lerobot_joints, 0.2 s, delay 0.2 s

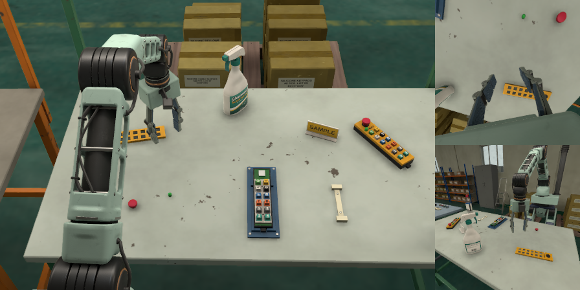R joints 2 52 0 72 0 56 -41, 641 -28 100, -1 -1 -100, -63 78 0, 65. Torso joints 322. Base. Camera -329 -241 1085, 68 5 -73, 4 -100 -3
{"j1.pos": 2.2, "j2.pos": 52.3, "j3.pos": -0.3, "j4.pos": 72.0, "j5.pos": -0.1, "j6.pos": 56.1, "j7.pos": -41.2, "grip.pos": 47, "t1.pos": 321.5, "forward.pos": 0.0, "left.pos": 0.0, "turn_left.pos": 0.0}

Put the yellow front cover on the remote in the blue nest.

{"j1.pos": 0.1, "j2.pos": 59.0, "j3.pos": 7.4, "j4.pos": 59.2, "j5.pos": -7.3, "j6.pos": 62.2, "j7.pos": -65.6, "grip.pos": 47, "t1.pos": 321.5, "forward.pos": 0.0, "left.pos": 0.0, "turn_left.pos": 0.0}
